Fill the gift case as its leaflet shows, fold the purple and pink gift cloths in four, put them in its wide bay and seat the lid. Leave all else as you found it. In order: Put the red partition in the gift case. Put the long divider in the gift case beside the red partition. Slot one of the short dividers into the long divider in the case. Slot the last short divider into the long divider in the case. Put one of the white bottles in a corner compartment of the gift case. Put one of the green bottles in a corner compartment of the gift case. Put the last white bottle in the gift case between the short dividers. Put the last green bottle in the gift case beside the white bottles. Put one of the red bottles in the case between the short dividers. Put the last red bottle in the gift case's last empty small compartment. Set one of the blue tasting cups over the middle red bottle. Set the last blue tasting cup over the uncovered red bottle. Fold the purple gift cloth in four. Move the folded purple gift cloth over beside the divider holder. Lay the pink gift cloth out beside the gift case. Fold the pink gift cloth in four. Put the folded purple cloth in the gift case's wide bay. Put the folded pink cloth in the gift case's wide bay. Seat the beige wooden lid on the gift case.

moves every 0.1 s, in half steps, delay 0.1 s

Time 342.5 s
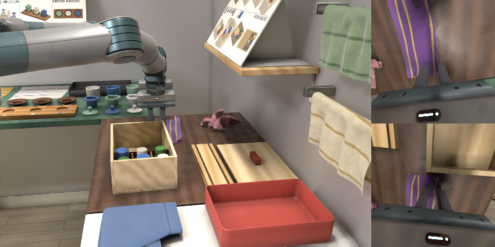C521 R475635561502600500401502489025e460535483 L471635602501600500401501489026e400552648

L496506498
R498504497500500500500
hold
L496504498
hold
R498506497
L496506498
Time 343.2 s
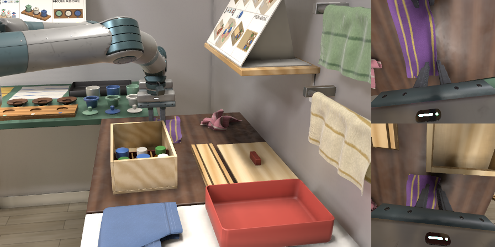C521 R475635561501600500401501489025e460535483 L471635602501600500401501489026e400552648

R498504497
hold
L496504498
hold
hold
L496506498
hold
hold
L496504498
R498506497
hold
R498504497 L496506498
hold
hold
L496504498
hold
hold
R498506497 L496506498
hold
R498504497 L496504498
hold
hold
L496506498
hold
hold
L496504498
R498506497
hold
R498504497
L496506498
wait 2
L496504498
hold
R498506497
L496506498
R498504497
hold
L496504498
hold
R498506497498500501496 L496504498500500500496
L496506498
R496504498
hold
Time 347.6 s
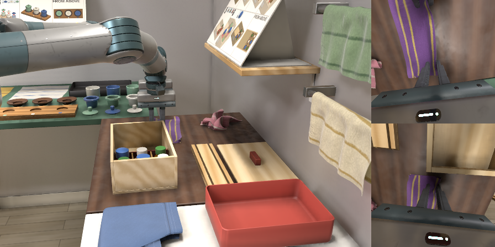C521 R475635560501600500401501489022e460535483 L471635602501600500401501489022e400552648

R496504498501500502496 L496504498499500503496
hold
R498506497
L494506499
R498504497500500500496 L494506499501500502496
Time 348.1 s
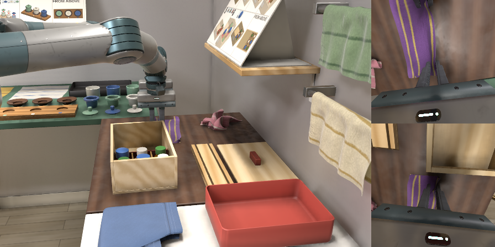C521 R475635561501600500401501489018e460535483 L471635602501600500401501489018e400552648

hold
hold
hold
R498506497498498501496 L496504500501502502497
hold
R498504497 L496506500501500502497
